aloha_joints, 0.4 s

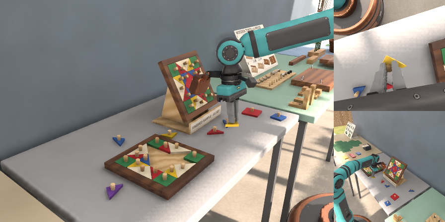R joints -20 -6 114 5 80 32, 517 181 109, -15 3 -99, 24 97 -1, 11. Base. Camera 268 1106 526, 44 -81 -39, -88 -48 1
[-0.341, -0.103, 1.988, 0.080, 1.390, 0.562, 0.10, 0.000, 0.000, 0.000]

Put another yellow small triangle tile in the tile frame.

[-0.439, 0.084, 1.803, 0.064, 1.420, 0.323, 0.00, 0.000, 0.000, 0.000]
